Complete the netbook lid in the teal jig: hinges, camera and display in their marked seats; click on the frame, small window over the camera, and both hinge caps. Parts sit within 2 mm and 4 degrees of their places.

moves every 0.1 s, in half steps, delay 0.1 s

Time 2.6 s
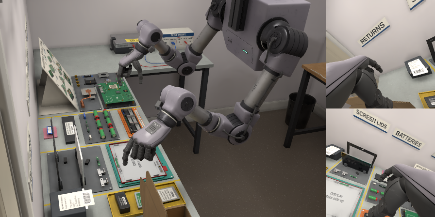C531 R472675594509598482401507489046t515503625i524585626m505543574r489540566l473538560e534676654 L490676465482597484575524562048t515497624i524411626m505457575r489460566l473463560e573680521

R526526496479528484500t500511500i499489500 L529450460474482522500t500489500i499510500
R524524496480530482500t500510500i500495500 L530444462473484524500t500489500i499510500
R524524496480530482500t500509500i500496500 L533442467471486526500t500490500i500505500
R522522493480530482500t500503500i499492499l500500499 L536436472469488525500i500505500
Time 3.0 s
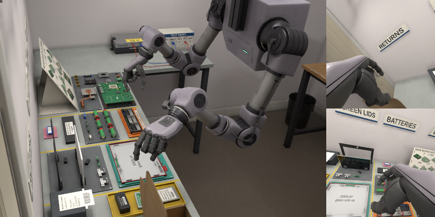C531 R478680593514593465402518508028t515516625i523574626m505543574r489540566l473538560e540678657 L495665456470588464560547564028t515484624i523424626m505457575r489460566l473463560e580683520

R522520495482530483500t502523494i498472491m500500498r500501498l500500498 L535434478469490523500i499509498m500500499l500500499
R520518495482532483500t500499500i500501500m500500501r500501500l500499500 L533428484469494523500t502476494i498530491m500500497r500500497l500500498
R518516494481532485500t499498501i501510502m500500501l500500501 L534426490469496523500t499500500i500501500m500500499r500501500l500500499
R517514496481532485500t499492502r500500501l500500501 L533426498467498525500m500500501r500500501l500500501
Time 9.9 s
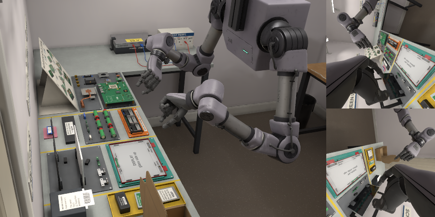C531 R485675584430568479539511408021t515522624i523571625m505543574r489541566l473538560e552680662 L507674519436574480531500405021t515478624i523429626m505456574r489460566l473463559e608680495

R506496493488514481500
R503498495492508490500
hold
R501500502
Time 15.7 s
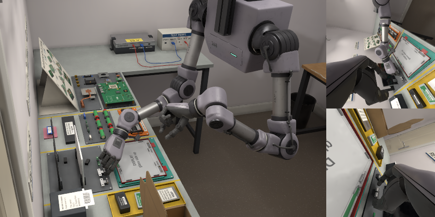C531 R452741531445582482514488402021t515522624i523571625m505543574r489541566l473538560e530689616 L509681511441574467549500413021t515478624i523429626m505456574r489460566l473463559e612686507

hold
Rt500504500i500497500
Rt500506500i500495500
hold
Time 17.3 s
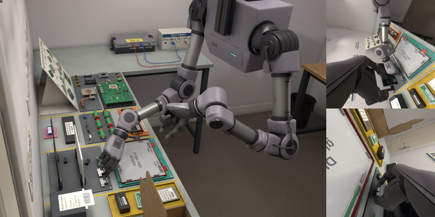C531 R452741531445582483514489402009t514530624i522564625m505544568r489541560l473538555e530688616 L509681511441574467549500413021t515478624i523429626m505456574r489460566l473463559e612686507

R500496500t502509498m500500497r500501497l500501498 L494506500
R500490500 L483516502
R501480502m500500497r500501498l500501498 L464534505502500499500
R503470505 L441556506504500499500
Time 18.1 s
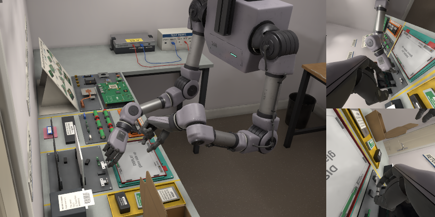C531 R457734536445581483514489402009t514530624i522564625m505544563r488542556l472539551e535690619 L491698513442576471549504413021t515478624i523429626m505456574r489460566l473463559e599691523

R574500581 L417580510504500499500
R578502584 L417582508506500500500
R577502586498500501500 L417582508506500500500
R576502583 L416580505504500499500
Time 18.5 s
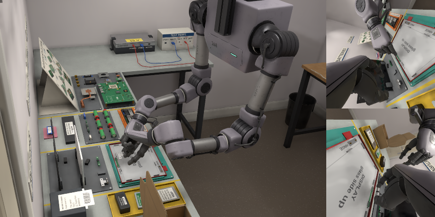C531 R472734552444581482514488402009t514530624i522563625m505545563r488543555l472540551e552692633 L474715515443578475549507413021t515478624i523429626m505456574r489460566l473463559e585691531

R576504581 L422576505504500499500
R576504581500500502500 L435574504507500498500
R576504581 L454562503509500498500
R571506578 L475544500507500498500
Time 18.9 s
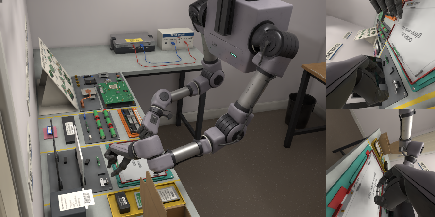C531 R488734569443580481514487402009t514530624i522563625m505545563r488543555l472540551e568689649 L459731517445580479548510413021t515478624i523429626m505456574r489460566l473463559e570686530

R560512565500502502500 L490524498504498499500
R542520546
R525524525500500502500 L501502496
R510522509500500502500t503509498 L499500496500500500500
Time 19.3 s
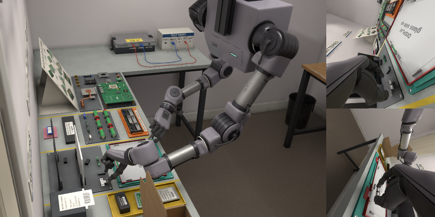C531 R499737581442579482514487402009t514530624i522563625m505545563r488543555l472540551e580682661 L457735517445581481549512414021t515478624i523429626m505456574r489460566l473463559e566684528

R501514502
L500500500
hold
hold
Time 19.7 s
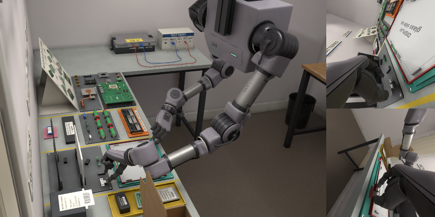C531 R500740582441579481514487402009t515530624i522563625m505545563r488543555l472540551e582681661 L457735517445582481549512414021t515478624i523429626m505456574r489460566l473463559e566684527

hold
R500502498502500500500 L500508500
L498516500
R500504498502498500500 L498524500
R498506500502498500500 L500526500
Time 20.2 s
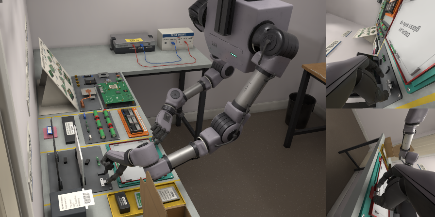C531 R500740582441579482514488402009t515530624i522563625m505545563r488543555l472540551e582681661 L457737517445581481549512414021t515478624i523429626m505456574r489460566l473463559e566684527

R498508500 L500522500
R500508500502500500500 L500514500t500499500i500502500
R500508500 Lt500495500i499505500
R500506500 L500502500i499505500
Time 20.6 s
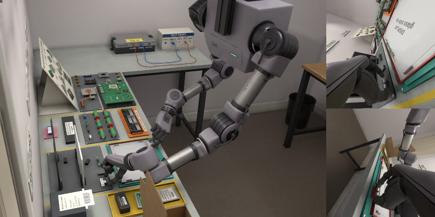C531 R500741582441579483515489402009t515530624i522563625m505545563r488543555l472540551e582681660 L457741517445582481549512414020t515478624i523429626m505456574r489460566l473463559e564683527

Lt500496500i499506500
Lt500497500i499506500
Lt500497500i499506500
Lt500499500i500502499
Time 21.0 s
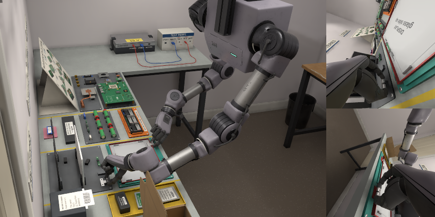C531 R500742582441579483515490402009t515530624i522563625m505545563r488543555l472540551e582681660 L457741517445581481549512414012t515473624i522436626m505456574r489460566l473463559e564683527

Lt501497499i500505498r500500499
Lt501492498i499508497m500500497r500500497l500500498
Lt501490497i499510497
Lt501490498m500500497r500500497l500500497
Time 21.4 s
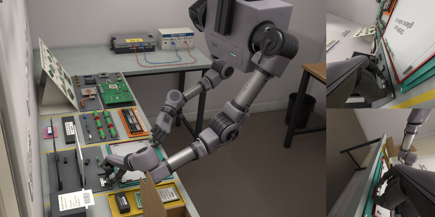C531 R500742582441579483515490402009t515530624i522563625m505545563r488543555l472540551e582681660 L457741517445581481549512414010t515473624i522438625m505456573r489460565l473463559e564683527

Lm500500497r500500497
Lm500500497r500500497l500500498
Lm500500497r500500497l500500498
hold
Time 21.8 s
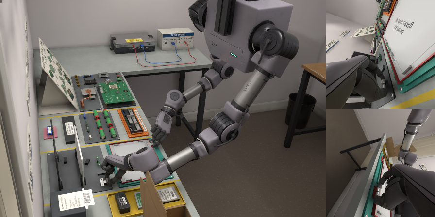C531 R500742582441579483515490402009t515530624i522563625m505545563r488543555l472540551e582681660 L457741517445582481549512414010t514472624i522438625m505456569r489460561l473463556e564683527

Rt501507498i500494498 Lm500500497r500499497l500499498
Rt500502500i500498500 L500494500
Rt500499500i500501500 L500488500m500500497r500499498l500499498
L502478500
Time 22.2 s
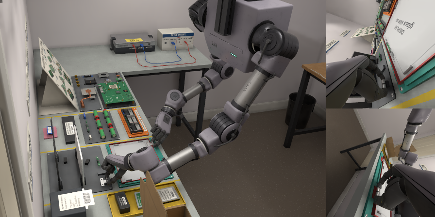C531 R500742582441579483515490402010t515529624i522564625m505545563r488543555l472540551e582681660 L457741517445581481549512414010t514472624i522438625m505456565r488459557l473462553e564683527

Rt500499500 L507470504t502491498m500499498r500499499l500499498
Rt500499500i500501500 L524472512
Rt500497500i500503500 L543478519
R502494500t500497500i500504500 L566490531500500502500
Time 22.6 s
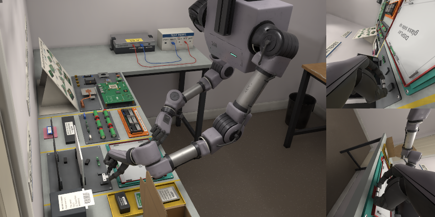C531 R500742582441579483515490402013t515527624i522565625m505545563r488543555l472540551e582681660 L460735518445581481549512414010t514472624i522438625m505455563r488458556l472461551e568685529

R500484500t500497500m500499503r500499503l500499502 L583496538
R501468502m500499506r500499505l500499504 L596502545501502502500
R501454502m500499507r500499505l500499504 L598502544
R500452500t500499500m500500506r500499506l500499505 L596502543500500502500
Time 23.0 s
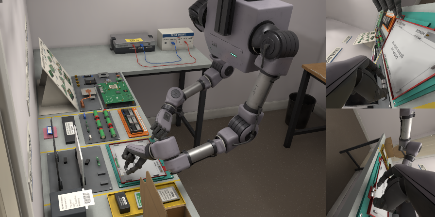C531 R500737582441579483515490402017t515524624i522569625m505543567r488542559l473539554e582681661 L477734526444581481548513413010t514472624i522438625m505455563r488458556l472461551e584691538

R499462498m500500505r500499505l500499504 L594502543
R500480500r500499504l500499503 L594504545500500502500
Rm500500502l500500502 L594504543
L591506540500500502500
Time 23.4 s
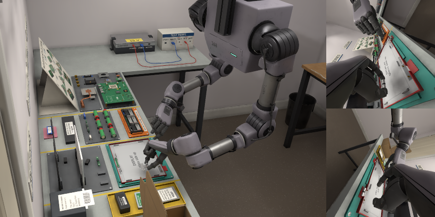C531 R500731582441579483515490402017t515524624i522569625m505543573r489540565l473538558e581680664 L497734535443580480548513413010t514472624i522438625m505455563r488458556l472461551e604692549

Rr500500501 L578510534500500502500
L555516526500500502500
L535522517500500502500
L515522508500500502500
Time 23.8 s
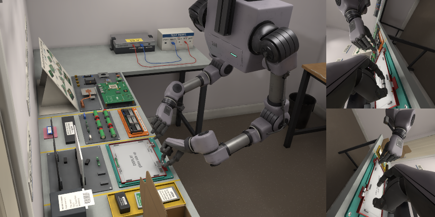C531 R500731582441579483515490402017t515523624i522569625m505543574r489540566l473538559e581680665 L512737541442579480548513413010t514472624i522438625m505455563r488458556l472461551e620689557

L506518501
hold
hold
hold
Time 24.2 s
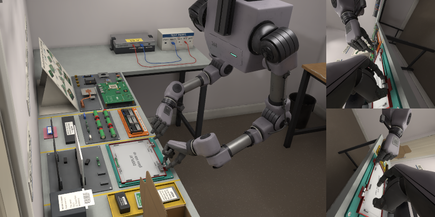C531 R500731582441579483515490402017t515523624i522569625m505543574r489540566l473538559e581680665 L513740542441578480548513413010t514472624i522438625m505455563r488458556l472461551e622688558

Rt500499500i500502501
Rt500491502i501511503
Rt500479502i502523502
Rt500471499i503529498
Rt500474497i502523497
hold
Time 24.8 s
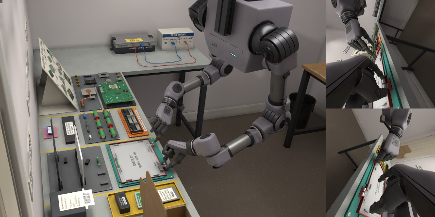C531 R500731582441579483515490402049t515504626i525592627m505543574r489540566l473538559e581680665 L513740542441578480548513413010t514472624i522438625m505455563r488458556l472461551e622688558

hold
hold
hold
hold
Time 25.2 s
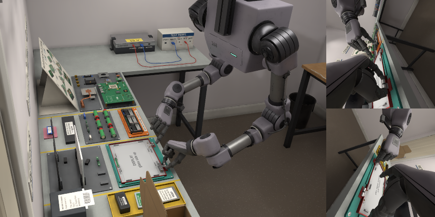C531 R500731582441579483515490402071t515488623i526605625m505543574r489540566l473538559e581680665 L513740542441578480548513413010t514472624i522438625m505455563r488458556l472461551e622688558

R491500494500500498500t500507501i499495501 L500502500
R481500487501500494500t500511501i499491501 L500504500500498500500
R462502478502498490500t500513501i499489501 L498504500502494500500
R450502471503498486500t500511498i499490499 L498504501502494500500
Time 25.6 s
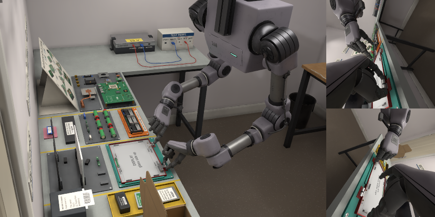C531 R497731580443580483514490402058t515497624i525597626m505543574r489540566l473538559e579681664 L513740542442578479549513414010t514472624i522438625m505455563r488458556l472461551e622688558

R441502464504498483500t500511492i499490494 L498506501
R438502461505498481500t500510488i499490490 L498508500500498500500
R436502461505498481500t500510487i499491487 L500508498
R436502461505498481500t500510492i499491490 L500506500
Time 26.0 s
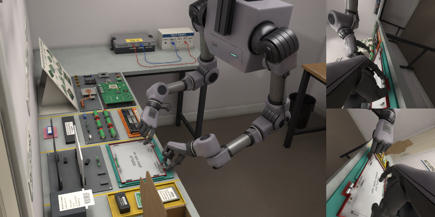C531 R485732573454587485515491402036t515512615i524582618m505543574r489540566l473538559e563688658 L513741542442579478551514415010t514472624i522438625m505455563r488458556l472461551e621688559

R438502461504498483500t500510496i499491494 Lt503490498r500499499l500499500
R436502461504498483500t500510499i499490498
R436502461504500483500t500510499i499490499 L500500500
R436502461505500481500t500508500i499495500
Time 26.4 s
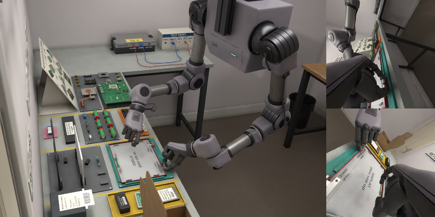C531 R473733565465593487515492401017t515524609i523570610m505543574r489540566l473538559e544692647 L513742542442579478551514415010t515472624i522438625m505455563r488457555l472460551e621688559

R436504459503498480500i499495500
R434502458503498482500t501494499i500498499r500500499
R436502461504498483500t501497498i500495498m500500498r500500497l500500498
R437504463504498483500t500497500i500499500m500500501r500499500l500499500
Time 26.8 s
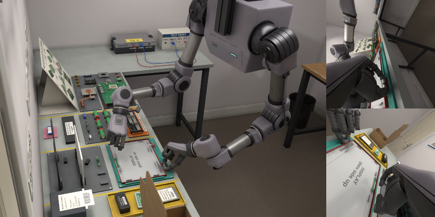C531 R460734557478597489515492401012t516527608i522564609m505543574r489540566l473538559e527690636 L513742542442579478551514415010t515472624i522438625m505455563r488457555l472460551e621688559

R434504460504498483500t500502501m500500501r500500501l500500501
R438504461504498483500t500504501l500500501
R445510465505498481500t500502500i500498500
R456516472505500481500t500504498i500495498m500500498r500500498l500500498
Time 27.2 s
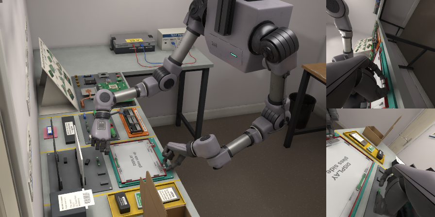C531 R447735549492599492516494401009t516528609i522563609m505543574r489540566l473538560e509683624 L513742542442579478551514415010t515472624i522438625m505455563r488457555l472460551e621688559

R471520482504500484500t500500499i500500501m500501500r500499500l500499500
R487518493502500490500t500501500i500502501m500500501r500500501l500500501
Rm500500501l500500501
R500504500
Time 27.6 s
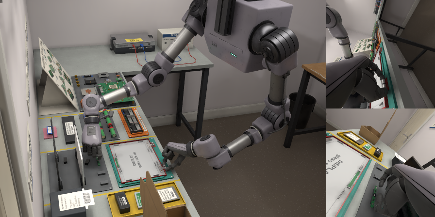C531 R442739546502600495516494401008t516530608i522562610m505544574r489540566l473537560e497674617 L513742542442579478551514415010t515472624i522438625m505455563r488457555l472460551e622688559

hold
hold
R500508500 Lt501493498i500507498
R500516502 Lt500498499i500502499
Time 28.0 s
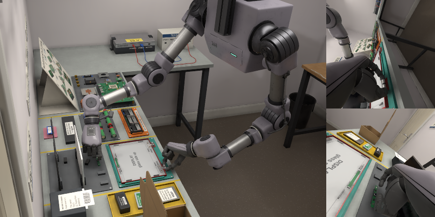C531 R442739546502600495516494401008t516530608i522562610m505544574r489540566l473537560e496674616 L513742542442579478551514415010t515472624i522438625m505455563r488457555l472460551e621688559

R500522502502498500500 Lt500501500i500499500
R500526500
R500522500 Lt500501500i500499500
R500516500t500502500i500498500
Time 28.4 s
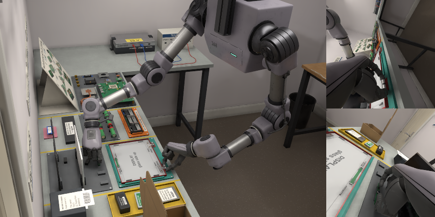C531 R442744546502600496516495401008t516530608i522562610m505544574r489540566l473537560e495672615 L513742542442579478551514415013t515474624i522437625m505455563r488457555l472460551e621688559

Rt500506500i500495500 L498494500t500503500i500497500
L498486500t501504500i501493500m500501503r500501503l500501502
Ri500495500 L499474498498500501500i501492500m500501507r500503506l500501504
Rt500502500i500495500 L497466495495502505500t500500501i500497500m500501507r500502507l500501504
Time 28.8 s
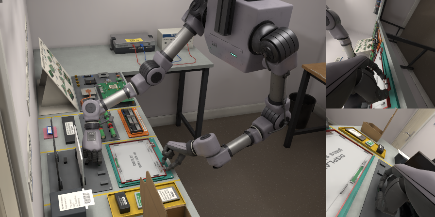C531 R442745546502600496516495401000t516535608i522558610m505544574r489540566l473537560e494672615 L513740542442578478551514415018t515477624i522432625m505456565r488458557l472460552e622688559

Rt500502500i500495500 L493460486489508510500t499502500i500497500m500500506r500501506l500501505
Rt500503500i500495499 L489460477486512515500t499506500i500495500m500500504r500500504
Rt500500499i500498498r500500499 L486460467481514520500t500509499i501491500m500500503r500500503l500501503
Rt501503498i500497497m500500497r500500497l500500498 L484460465476516523500t500511500i501490500
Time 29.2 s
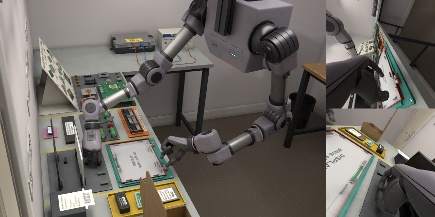C531 R442745546502600495516495401000t515536609i521554610m505544574r489540566l473537560e495672615 L511732538435572476545511411025t515481624i523426625m505457573r489460565l473462558e623688558

L484462465476516523500t500511500i501489500
Rt501504498i500496498m500500497r500500497l500500497 L486464467478516523500t500511500i501489500
Rm500500497r500500497 L488474474483512516500t500510500i501490500
Rm500500497r500500497l500500498 L492484483489508512500
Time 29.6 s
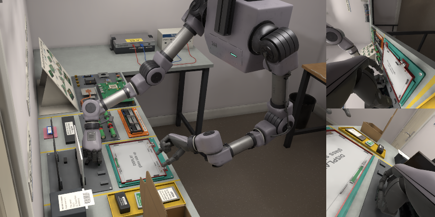C531 R442745546502600496516495401000t516536608i521554609m505544571r489540563l473537557e495672615 L507724531421556473534503406045t515495624i524412626m505457574r489459566l473462559e623689552

Rm500500497r500500497l500500498 L496492493
hold
Rm500500497r500501498l500501498
hold
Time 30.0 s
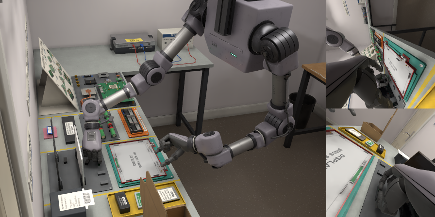C531 R442745546502600496516495401000t516536608i521554609m505544567r489540559l473537555e495672615 L506722530419552473531501405052t515500624i525408625m505457574r489459566l473462559e623689550

hold
R500496500m500501499r500501499l500501499
R504492499
R515486498
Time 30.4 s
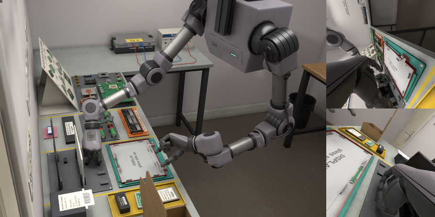C531 R442744546502600496516495401000t516536608i521554609m505544565r488542558l473539553e495672615 L506722530419552473532501405053t515500624i525408625m505457574r489459566l473462559e623689550

R530484495
R545488493
R556494492
R548498491
